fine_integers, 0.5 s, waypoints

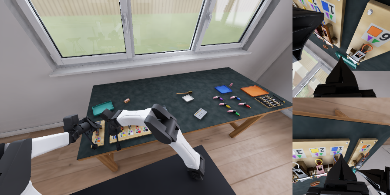R 402 95 46, 36 29 -89, -2 95 30, 0. L 481 172 74, 67 -43 -60, -8 77 -64, 0. Camera 32 -25 710, 69 -22 -69, -30 -95 0
40172,9509,4557,591,27373,4272,0,48071,17175,7372,-4078,23092,-7943,0

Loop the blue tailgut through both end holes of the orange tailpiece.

40656,9006,4785,-481,26947,4264,27,48060,17165,7355,-4078,23099,-7941,0
